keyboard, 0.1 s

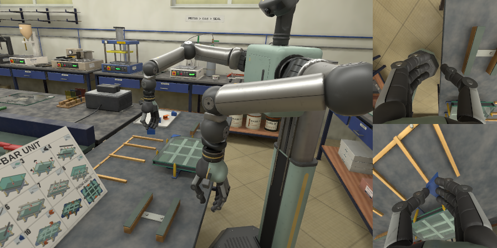R -185 473 1187, 0 100 0, 68 0 74, 12, tips 0 -20 145, 23 9 147, 0 9 147, -23 9 147. L 84 465 573, 1 100 0, -94 1 34, 22, tips 0 21 145, 23 -19 147, 0 -19 146, -23 -18 146. Base. Camera 1456, 1 36 93, 100 -3 0

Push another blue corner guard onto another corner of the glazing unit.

R> d2 r1 s27 e2 x12 L> x1
